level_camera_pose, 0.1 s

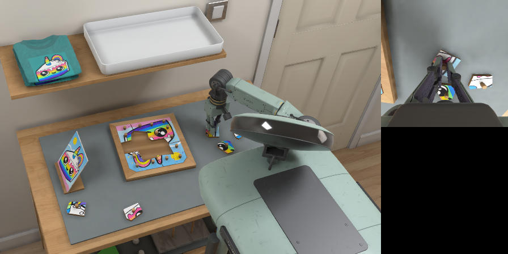R 223 1427 1417, 0 100 0, 86 0 51, 9. Base. Camera 1463, 7 71 70, 100 -9 0
R556857604500600500586500551009 B500500500

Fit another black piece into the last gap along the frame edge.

R556856604500600500586500551007
